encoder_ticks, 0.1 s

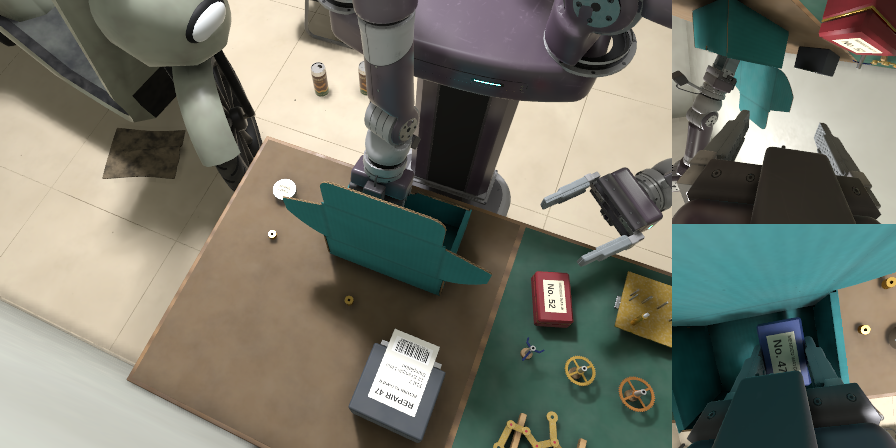R joints -36 6 83 81 60 -14 -25, 349 -38 65, 36 0 -93, -1 -100 0, 56. L joints 74 77 5 123 -113 -75 159, 287 261 152, 72 -69 -7, 69 73 -4, 94. Torso joints 785. Base. Camera 708 131 926, -35 -24 -91, -40 91 -9
1642,2114,2992,2972,2727,1888,1767,56,2886,2927,2108,3443,757,1195,3857,94,785,0,0,2048

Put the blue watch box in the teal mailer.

1641,2151,3027,2911,2681,1883,1814,47,2886,2929,2108,3441,757,1194,3858,94,785,0,0,2048
